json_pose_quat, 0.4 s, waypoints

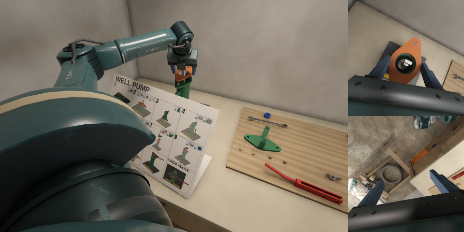R 357 -382 368, 0 0 -100, 0 100 0, 110. L 509 598 235, 39 39 -84, 70 -71 0, 73. Base. Head 54 40. Camera 79 69 557, 45 62 -64, 81 -58 0
{"right": {"position": [0.357, -0.382, 0.368], "rotation": [0.000, 0.000, -1.000, 0.000], "gripper": 0.110}, "left": {"position": [0.509, 0.598, 0.235], "rotation": [0.109, -0.887, -0.363, -0.265], "gripper": 0.073}, "base": [0.000, 0.000, 0.000], "head": [0.949, 0.700]}

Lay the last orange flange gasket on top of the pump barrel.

{"left": {"position": [0.509, 0.598, 0.228], "gripper": 0.071}, "head": [0.947, 0.700]}
